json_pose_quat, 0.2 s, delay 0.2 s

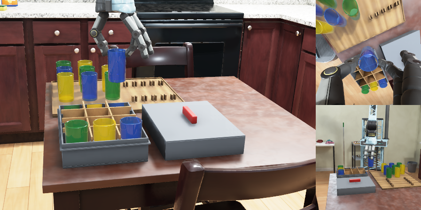R 744 128 985, 4 0 -100, 100 -7 4, 48, tips 0 -37 176, 30 97 176, 0 35 178, -30 96 176. Camera 1056 -1082 1247, -14 93 -33, 99 16 3
{"arm": {"position": [0.744, 0.128, 0.985], "rotation": [0.016, 0.731, 0.682, 0.014], "gripper": 0.048, "thumb": [0.000, -0.037, 0.176], "index": [0.030, 0.097, 0.176], "middle": [0.000, 0.035, 0.178], "ring": [-0.030, 0.096, 0.176]}}

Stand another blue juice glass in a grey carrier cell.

{"arm": {"position": [0.782, 0.030, 0.985], "rotation": [0.017, 0.714, 0.700, 0.014], "gripper": 0.033, "thumb": [0.000, -0.023, 0.173], "index": [0.030, 0.096, 0.176], "middle": [0.000, 0.013, 0.173]}}
